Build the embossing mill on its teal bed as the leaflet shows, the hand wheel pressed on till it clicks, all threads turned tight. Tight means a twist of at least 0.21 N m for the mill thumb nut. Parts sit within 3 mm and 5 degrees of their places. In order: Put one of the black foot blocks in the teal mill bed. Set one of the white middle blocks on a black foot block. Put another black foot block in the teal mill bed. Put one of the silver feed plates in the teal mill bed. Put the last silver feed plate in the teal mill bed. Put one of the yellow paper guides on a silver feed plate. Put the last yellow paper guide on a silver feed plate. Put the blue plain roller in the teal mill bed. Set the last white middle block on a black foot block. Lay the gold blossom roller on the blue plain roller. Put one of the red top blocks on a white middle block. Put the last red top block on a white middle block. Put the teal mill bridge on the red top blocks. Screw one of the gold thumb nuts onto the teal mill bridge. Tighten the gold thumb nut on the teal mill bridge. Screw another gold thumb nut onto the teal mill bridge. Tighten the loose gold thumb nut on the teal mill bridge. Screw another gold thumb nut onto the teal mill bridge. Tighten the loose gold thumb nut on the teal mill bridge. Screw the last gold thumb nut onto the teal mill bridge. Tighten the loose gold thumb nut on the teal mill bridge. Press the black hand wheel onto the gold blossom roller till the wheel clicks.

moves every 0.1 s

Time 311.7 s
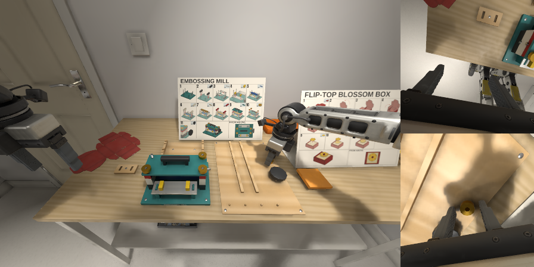C537 R574605344500600500569500572045e610531285 L418561302500600500600500500087e374526249 E500537

hold
hold
hold
R500500500500500500460
R500500500500500500460
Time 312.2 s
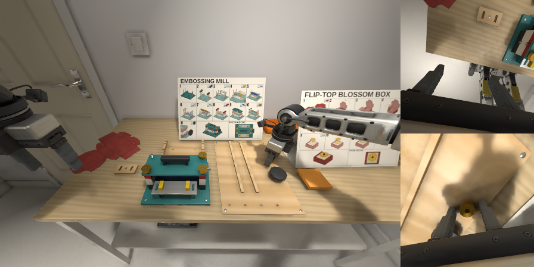C537 R574606344500600500569500572037e610531285 L418561302500600500600500500087e374526249 E500537

R500500500500500500463
hold
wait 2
R497487500500499500500e499490500
R491473499500497500500e499486501
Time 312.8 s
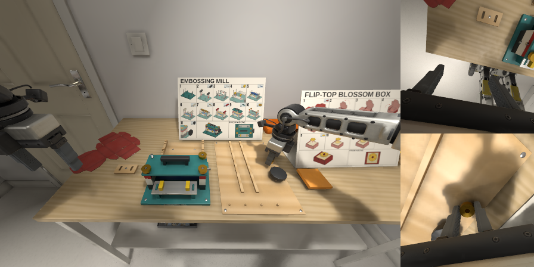C537 R574604344500600500569500573027e610530285 L418561302500600500600500500087e374526248 E500537

R478467497500491500500e496485503
R466471495500486500500
R456475494500483499500
R452477494500482500500
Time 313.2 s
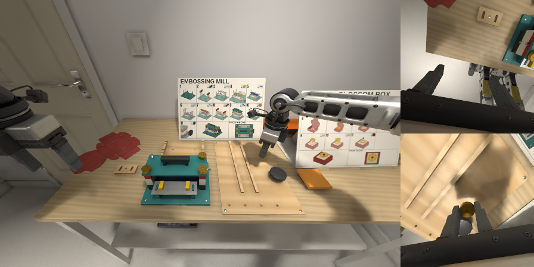C537 R561591342500600500554500584027e606525288 L418562302500600500600500500087e374526248 E500537

R452480493500481500500
R452482493500481500500
R451484493500481500500
R452485493499481500500
